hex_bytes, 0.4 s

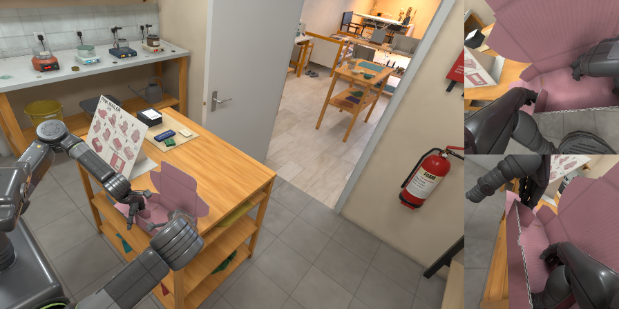R -137 941 678, 0 100 1, -31 -1 95, 72, tips 15 2 124, 21 89 125, 4 89 125, -13 89 122, -28 91 108. L -288 891 689, 1 95 -31, -15 -31 -94, 96, tips 15 12 123, 21 -106 124, 4 -106 125, -13 -107 122, -28 -104 102. Base. Camera 1807, 7 60 79, 99 -11 0

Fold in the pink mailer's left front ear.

7F97FC80280080080067C7FF81F80780080080080080080080080080080080080089297587B7D6631A93000800800800800800800800800800800800800800800800800800800
